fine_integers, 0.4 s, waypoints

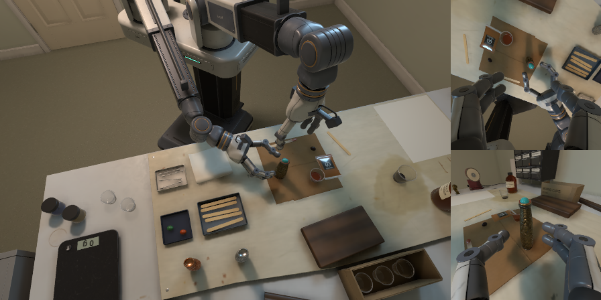R 387 586 64, -16 95 -27, 99 17 1, 54, tips 0 -36 146, 12 34 146, -12 35 147. L 362 615 214, 4 4 -100, 92 -40 2, 77, tips 0 51 146, 12 -43 147, -12 -42 147. Camera 733 647 728, -41 -28 -87, -52 85 -3
38737,58590,6366,-12583,-15033,-9624,5354,0,-3612,14567,1151,3421,14633,-1152,3483,14685,36205,61482,21438,-26147,-17149,-927,7650,0,5115,14574,1151,-4331,14701,-1152,-4160,14670

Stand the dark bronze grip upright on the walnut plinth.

39729,53115,9189,-12573,-15041,-9609,5563,0,-3722,14559,1151,3543,14620,-1152,3677,14677,35684,62161,21106,-28128,-12926,-2194,5702,0,3728,14574,1151,-3607,14703,-1151,-3555,14671
